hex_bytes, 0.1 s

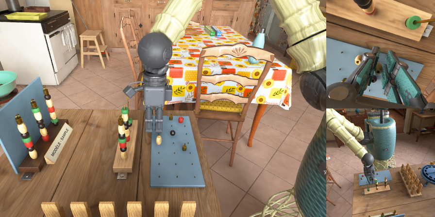R -14 386 509, 0 100 0, -3 0 100, 16. Camera 427, 2 54 84, 100 -4 0

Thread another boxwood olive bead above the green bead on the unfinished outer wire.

8368126D9800800800E91
